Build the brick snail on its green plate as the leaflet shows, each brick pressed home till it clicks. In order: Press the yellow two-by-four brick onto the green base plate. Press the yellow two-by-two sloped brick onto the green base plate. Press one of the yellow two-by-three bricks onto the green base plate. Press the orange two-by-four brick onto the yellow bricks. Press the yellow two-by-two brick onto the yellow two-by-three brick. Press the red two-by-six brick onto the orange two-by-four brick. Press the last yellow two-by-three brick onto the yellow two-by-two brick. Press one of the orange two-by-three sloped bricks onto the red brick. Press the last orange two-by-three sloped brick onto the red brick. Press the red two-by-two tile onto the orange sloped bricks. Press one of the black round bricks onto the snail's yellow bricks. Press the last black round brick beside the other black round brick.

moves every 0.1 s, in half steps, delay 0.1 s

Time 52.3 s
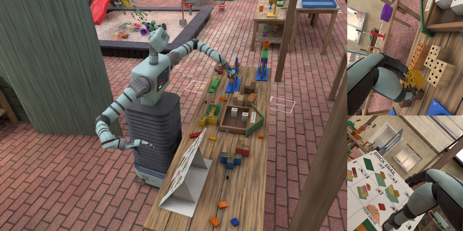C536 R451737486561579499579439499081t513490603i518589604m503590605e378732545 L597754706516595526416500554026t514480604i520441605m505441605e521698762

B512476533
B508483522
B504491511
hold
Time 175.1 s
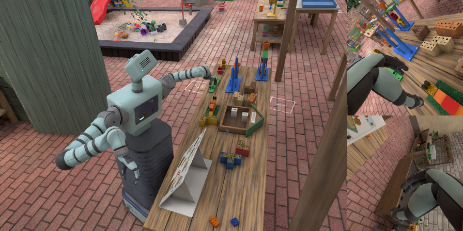C536 R435717426478591465584500446042t513512604i520567605m505567605e358707451 L556749672506600500442503419060t513497605i520425606m505424605e473731678

hold
hold
hold
hold
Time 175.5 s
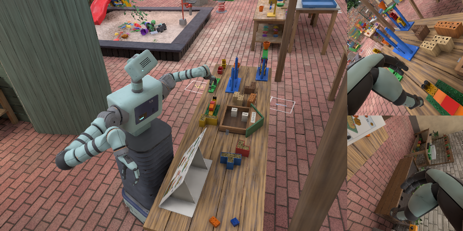C536 R435717426478591465584500446042t513512604i520567605m505567605e358707451 L556750672506600499442503419060t513497605i520425606m505424605e473731678

hold
hold
hold
hold
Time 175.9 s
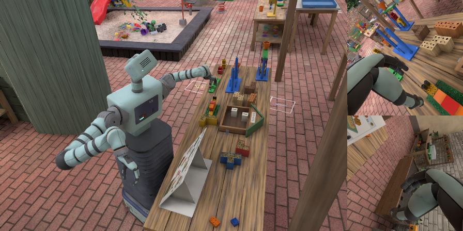C536 R435717426478591465584500446042t513512604i520567605m505567605e358707451 L556750672506600499442503419060t513497605i520425606m505424605e473731678

done
